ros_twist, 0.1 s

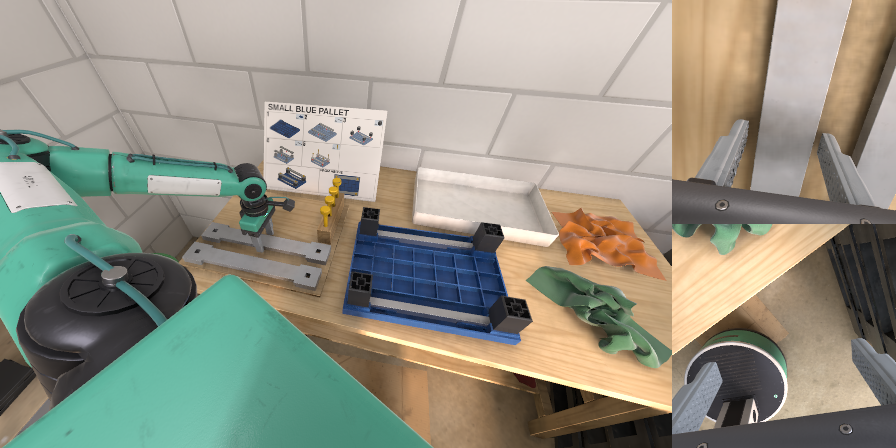R 550 -371 1045, 0 0 -100, 0 -100 0, 110. L 377 537 831, -1 0 -100, -91 -42 1, 59. Base. Head 39 46. Camera 110 51 1424, 54 44 -72, 63 -78 0

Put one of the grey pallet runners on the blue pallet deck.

right_twist: {linear: {x: 0.000, y: 0.000, z: 0.000}, angular: {x: 0.00, y: 0.00, z: 0.00}}
right_gripper: {position: 0.110}
left_twist: {linear: {x: 0.000, y: 0.001, z: -0.011}, angular: {x: 0.00, y: 0.00, z: 0.00}}
left_gripper: {position: 0.059}
cmd_vel: {linear: {x: 0.000, y: 0.000}, angular: {z: 0.00}}
head: {pan: 0.00, tilt: 0.00}
